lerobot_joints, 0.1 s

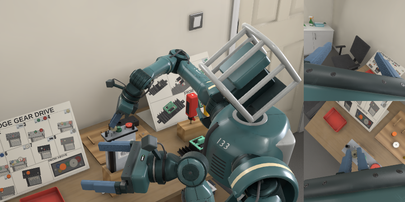R joints 107 72 -89 129 -102 87 65, 433 -290 311, 49 -7 -87, -14 -99 0, 14. L joints 69 59 -9 120 -113 77 29, 474 295 598, 95 -30 -11, -30 -95 7, 110. Torso joints 367. Base. Camera 430 1009 1184, -9 -85 -52, -99 11 0
{"right_j1.pos": 107.1, "right_j2.pos": 71.7, "right_j3.pos": -89.1, "right_j4.pos": 129.1, "right_j5.pos": -102.1, "right_j6.pos": 87.5, "right_j7.pos": 65.2, "right_grip.pos": 13, "left_j1.pos": 68.7, "left_j2.pos": 58.6, "left_j3.pos": -8.9, "left_j4.pos": 119.8, "left_j5.pos": -113.1, "left_j6.pos": 77.2, "left_j7.pos": 29.0, "left_grip.pos": 100, "t1.pos": 366.7, "forward.pos": 0.0, "left.pos": 0.0, "turn_left.pos": 0.0}

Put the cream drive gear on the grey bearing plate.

{"right_j1.pos": 106.6, "right_j2.pos": 71.9, "right_j3.pos": -89.4, "right_j4.pos": 129.4, "right_j5.pos": -102.7, "right_j6.pos": 87.1, "right_j7.pos": 65.3, "right_grip.pos": 0, "left_j1.pos": 68.7, "left_j2.pos": 58.6, "left_j3.pos": -8.9, "left_j4.pos": 119.8, "left_j5.pos": -113.1, "left_j6.pos": 77.2, "left_j7.pos": 29.0, "left_grip.pos": 100, "t1.pos": 366.7, "forward.pos": -0.1, "left.pos": -0.3, "turn_left.pos": 0.0}
